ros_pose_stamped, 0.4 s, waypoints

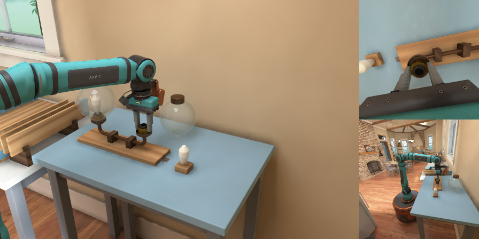R 589 253 119, 0 0 -100, -69 72 0, 41. Base. Camera 362 -842 698, 28 85 -44, 95 -32 -1
pose: {position: {x: 0.5891, y: 0.2533, z: 0.1187}, orientation: {x: 0.374, y: -0.928, z: 0.000, w: 0.002}}
gripper: {position: 0.0412}
base: {forward: 0.0000, left: 0.0000, turn_left: 0.000}

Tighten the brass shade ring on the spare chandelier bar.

pose: {position: {x: 0.5894, y: 0.2534, z: 0.1184}, orientation: {x: -0.043, y: -0.999, z: 0.000, w: 0.002}}
gripper: {position: 0.0353}
base: {forward: 0.0001, left: -0.0001, turn_left: 0.000}
